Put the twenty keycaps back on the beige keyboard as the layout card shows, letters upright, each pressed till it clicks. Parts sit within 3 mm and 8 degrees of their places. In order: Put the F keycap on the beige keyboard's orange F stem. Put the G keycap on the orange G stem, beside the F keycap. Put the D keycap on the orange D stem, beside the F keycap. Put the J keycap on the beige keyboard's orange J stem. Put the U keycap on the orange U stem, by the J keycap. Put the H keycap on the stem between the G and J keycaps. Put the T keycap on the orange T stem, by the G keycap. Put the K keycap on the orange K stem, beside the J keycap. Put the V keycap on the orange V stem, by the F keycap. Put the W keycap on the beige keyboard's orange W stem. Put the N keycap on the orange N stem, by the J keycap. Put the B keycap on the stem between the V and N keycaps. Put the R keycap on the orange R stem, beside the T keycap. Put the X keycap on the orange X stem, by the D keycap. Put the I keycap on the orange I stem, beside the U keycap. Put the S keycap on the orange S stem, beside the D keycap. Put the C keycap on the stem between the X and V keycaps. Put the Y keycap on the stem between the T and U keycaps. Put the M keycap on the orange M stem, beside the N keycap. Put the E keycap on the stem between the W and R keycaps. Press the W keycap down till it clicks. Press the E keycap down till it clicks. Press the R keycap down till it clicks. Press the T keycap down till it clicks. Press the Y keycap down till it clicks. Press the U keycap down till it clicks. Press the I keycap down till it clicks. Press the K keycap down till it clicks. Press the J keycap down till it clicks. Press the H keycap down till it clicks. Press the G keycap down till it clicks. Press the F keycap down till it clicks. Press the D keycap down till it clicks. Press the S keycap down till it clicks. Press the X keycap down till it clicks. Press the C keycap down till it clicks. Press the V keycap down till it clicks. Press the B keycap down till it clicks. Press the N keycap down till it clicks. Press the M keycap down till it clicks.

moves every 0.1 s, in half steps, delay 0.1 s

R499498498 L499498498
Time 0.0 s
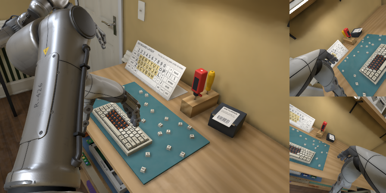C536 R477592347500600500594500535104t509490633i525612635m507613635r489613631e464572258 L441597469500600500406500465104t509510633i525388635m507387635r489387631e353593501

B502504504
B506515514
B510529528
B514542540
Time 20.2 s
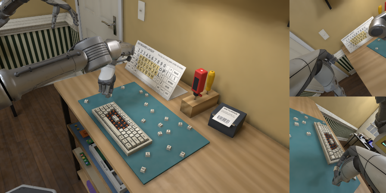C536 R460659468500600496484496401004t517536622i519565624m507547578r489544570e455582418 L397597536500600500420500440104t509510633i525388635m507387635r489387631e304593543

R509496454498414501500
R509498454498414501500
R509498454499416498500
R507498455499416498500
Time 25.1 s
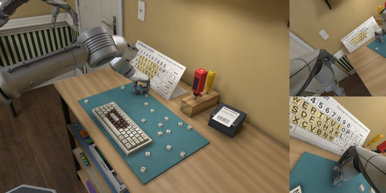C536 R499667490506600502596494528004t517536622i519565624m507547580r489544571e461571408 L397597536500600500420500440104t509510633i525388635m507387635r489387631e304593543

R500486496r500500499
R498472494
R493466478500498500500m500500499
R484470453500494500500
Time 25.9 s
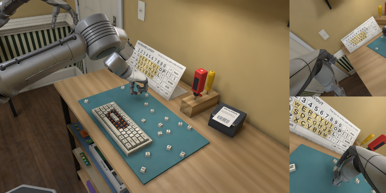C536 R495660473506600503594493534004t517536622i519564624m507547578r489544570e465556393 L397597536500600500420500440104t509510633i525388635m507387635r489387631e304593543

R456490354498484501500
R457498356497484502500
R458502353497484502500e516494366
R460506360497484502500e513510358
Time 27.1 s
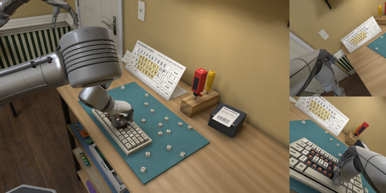C536 R479660419505600503584494554004t517536622i519564624m507547578r489544570e471549344 L397597536500600500420500440104t509510633i525388635m507387635r489387631e304593543

R497506499t500499500i500501500
R499500498
R499488498t500499500i500501500
R501480497t500498500i500502500
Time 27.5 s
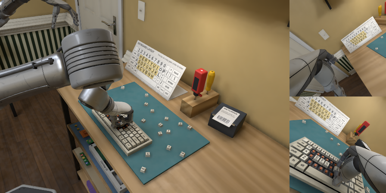C536 R479661420504600503584495554005t517535622i519565624m507547578r489544570e471550344 L397597536500600500420500440104t509510633i525388635m507387635r489387631e304593543

R517480494500504500500t499497500i499504500
R544486491500512500500t499496500i499505500m500500501r500500501
R586496485500522500500m500500502e504516481
R621504477500530500500e510530479
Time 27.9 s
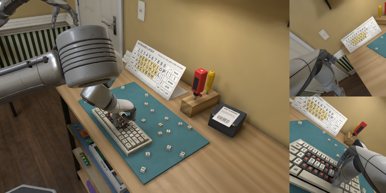C536 R483658419504600503586495551010t517532622i518569624m507547578r489544570e470548342 L397597536500600500420500440104t509510633i525388635m507387635r489387631e304593543

R641504471500534500500r500500501
R636504472500534500500
R601520480501526497500
R562536489501516497500
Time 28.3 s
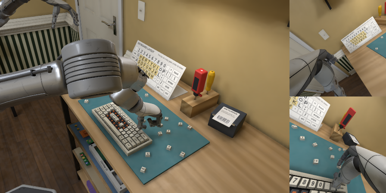C536 R511659414504600501596496529012t516530623i518571624m507547580r489544571e472553340 L397597536500600500420500440104t509510633i525388635m507387635r489387631e304593543

R527528494
R507510496
hold
hold
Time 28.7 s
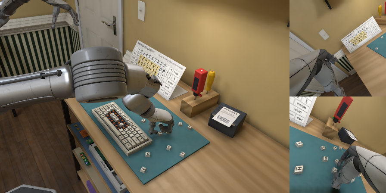C536 R520664413504600501597495522012t516530623i518571624m507547580r489544571e474558342 L397597536500600500420500440104t509510633i525388635m507387635r489387631e303593543

hold
hold
R498500501
hold
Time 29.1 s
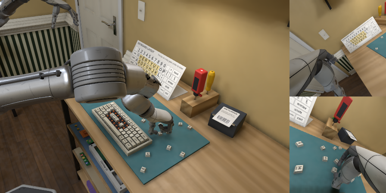C536 R520664413505600501597495523012t516530623i518571624m507547580r489544571e474558342 L397597536500600500420500440104t509510633i525388635m507387635r489387631e304593543

R497498499
R497498499
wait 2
R499510498t501504500i501496500
R499522498500502500500t501506500i501494500
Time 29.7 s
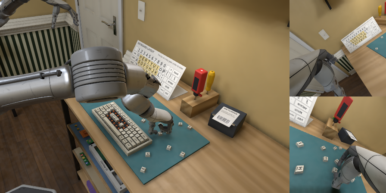C536 R519664413505600501597495523012t516530623i518571624m507547580r489544571e474558343 L397597536500600500420500440104t509510633i525388635m507387635r489387631e304593543

R500516500
R500504500t501506500i500494500
Rt501505500i500495500
Rt500501499i500499499
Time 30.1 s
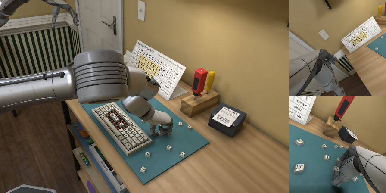C536 R520667413505600501598495522004t517536623i519565624m507547580r489544571e475560344 L397597536500600500420500440104t509510633i525388635m507387635r489387631e304593543

Rm499500499r500500499
R499498498
R499486498
R497470499500502500500
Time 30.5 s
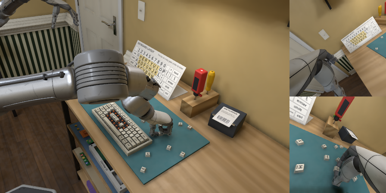C536 R520667413505600501597495522004t517536622i519565623m507547579r489544570e475560344 L397597536500600500420500440104t509510633i525388635m507387635r489387631e304593543

R485456503500512500500m500500499r500500499e491474508
R467454507500528500500
R437470517500554500500
R414488525500578500500
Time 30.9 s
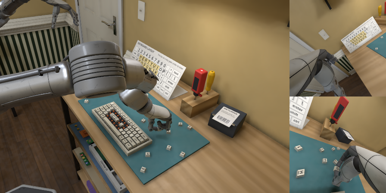C536 R517660414505600501599495512004t517536622i519565624m506547578r489544570e473555344 L397597536500600500420500440104t509510633i525388635m507387635r489387631e304593543

R402498529497588499500e501504620
R400500529497590502500e498514623
R400500529497592502500e494522613
R402500525498588501500
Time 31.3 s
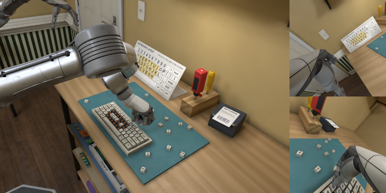C536 R498658419505600499588495453004t517536622i519565624m507547578r489544569e473554365 L397597536500600500420500440104t509510633i525388635m507387635r489387631e304593543

R424504518498566501500
R454506510498542501500
R479506504498520501500
hold
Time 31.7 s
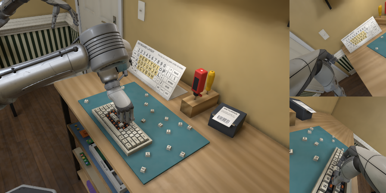C536 R482659424504600496556495417004t517536622i519565624m507547578r489544569e472559379 L397597536500600500420500440104t509510633i525388635m507387635r489387631e304593543

R498500497499502503500
hold
hold
hold
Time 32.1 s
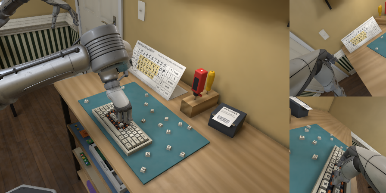C536 R481659424503600495553495415004t517536622i519565624m507547578r489544569e472560380 L397597536500600500420500440104t509510633i525388635m507387635r489387631e304593543

hold
hold
R500498496
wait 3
R500508496502498499500
R500514496t500501500i500499500
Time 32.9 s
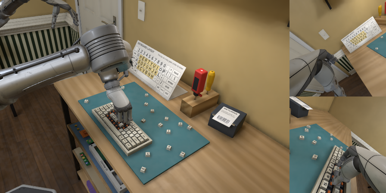C536 R481659424503600495553495415004t517536622i519565624m507547578r489544569e472560380 L397597536500600500420500440104t509510633i525388635m507387635r489387631e304593543

Rt500499500i500501500
R501500497
R501488497t500498500i500502500
R502480499500498500500t500498500
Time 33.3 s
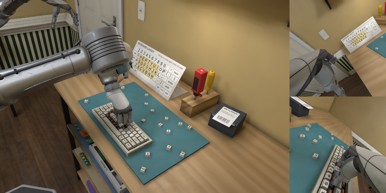C536 R481661423503600496554495416005t517535622i519566624m507547578r489544569e472561380 L397597536500600500420500440104t509510633i525388635m507387635r489387631e304593543

R515482505500494500500t499496500i499505500
R534488512500488500500m500500501r500500501
R568496528500476500500
R593502538500468500500m500500502r500500502
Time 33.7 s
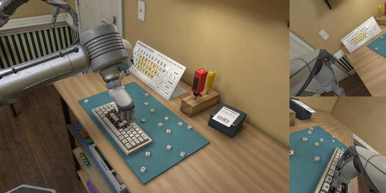C536 R485658425503600496558495419010t517532622i518570624m507547578r489544570e472559379 L397597536500600500420500440104t509510633i525388635m507387635r489387631e304593543

R580508532502472499500
R551512520502480499500
R523522509
R506530501
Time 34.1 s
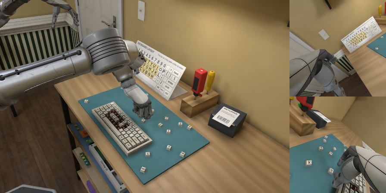C536 R501660432503600496572495431012t516531622i518571624m507547580r489544571e472562380 L397597536500600500420500440104t509510633i525388635m507387635r489387631e304593543

R501522497
hold
R498500497
hold
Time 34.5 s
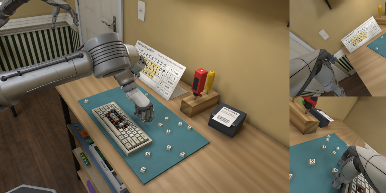C536 R502664432504600496573495432012t516531622i518571624m507547580r489544571e473565382 L397597536500600500420500440104t509510633i525388635m507387635r489387631e304593543

hold
hold
R501512497t500503500i500496500
R501524497t501505500i501495500e500516514
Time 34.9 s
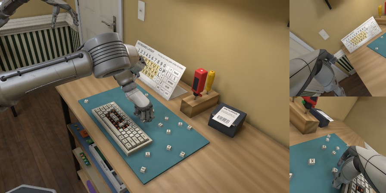C536 R502664432504600497573495432012t516531622i518571624m507547580r489544571e473565382 L397597536500600500420500440104t509510633i525388635m507387635r489387631e304593543

R500520496i501495500
Rt501505500i501495500
R498500497t501504500i500495500
Rt501504500i500495500
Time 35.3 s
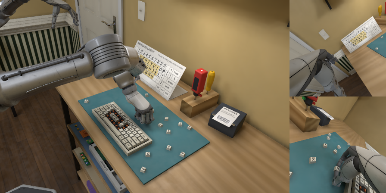C536 R502667432504600496573495432005t517536622i519567624m507547580r489544571e473567383 L397597536500600500420500440104t509510633i525388635m507387635r489387631e304593543

R497502499500502500500t500500499i500499499
R497496499m500500499r500500499
R497472499500500500500
R498446497502498499500t500501500m500500498r500500498
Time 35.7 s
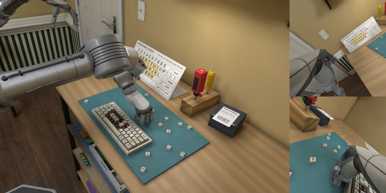C536 R502667432504600496572495431004t517537622i519566624m507547580r489544571e473567383 L397597536500600500420500440104t509510633i525388635m507387635r489387631e304593543

R491450494502490499500
R482472490500476500500
R469490484498454501500
R458496482498434501500
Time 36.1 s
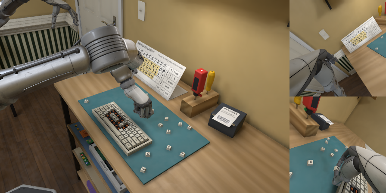C536 R500659432505600497578495438004t517537622i519566624m507547578r489544569e472560379 L397597536500600500420500440104t509510633i525388635m507387635r489387631e303593543

R449496480500426500500
R447494480500424500500
R445496478500424500500e497470443
R448500479500424500500e497476440
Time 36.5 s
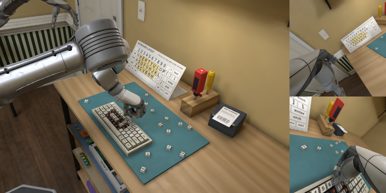C536 R490658428506600499599494485003t517537622i519566624m507547578r489544569e472552368 L397597536500600500420500440104t509510633i525388635m507387635r489387631e304593543

R454502484501424502500e498484435
R460504485501428502500
R464504485501446502500
R470504483500466500500
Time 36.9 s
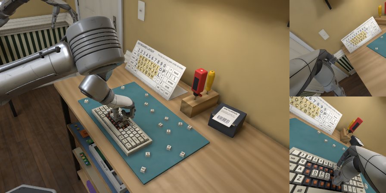C536 R480659425505600502592494540003t517537622i519566624m507547578r489544569e471548354 L397597536500600500420500440104t509510633i525388635m507387635r489387631e304593543

R481504489500484500500
hold
R499500498501500502500
R502498499
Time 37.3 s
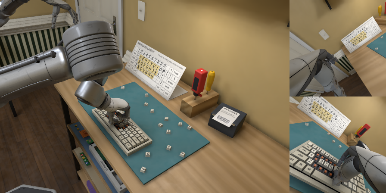C536 R476660423505600503584494554003t517537622i519566624m507547578r489544569e471549350 L397597536500600500420500440104t509510633i525388635m507387635r489387631e304593543

R501498497
hold
R499500498
Rt500499500i500501500
hold
